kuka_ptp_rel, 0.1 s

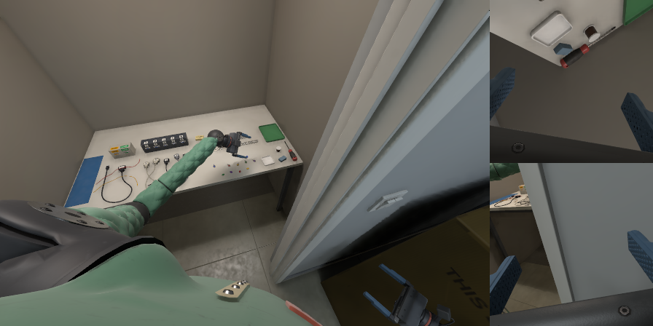R joints -33 15 24 114 111 -79 85, 388 -352 161, 44 90 -7, 90 -44 5, 110. L joints 16 33 -16 90 72 -53 85, 838 306 164, 54 -62 -57, 77 11 62, 110. Torso joints 916. Camera 129 30 892, 61 25 -75, 37 -93 0

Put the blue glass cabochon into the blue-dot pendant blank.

L: PTP_REL {A1 1.37, A2 0.43, A3 -1.79, A4 -0.50, A5 -2.00, A6 -1.56, A7 -0.53}
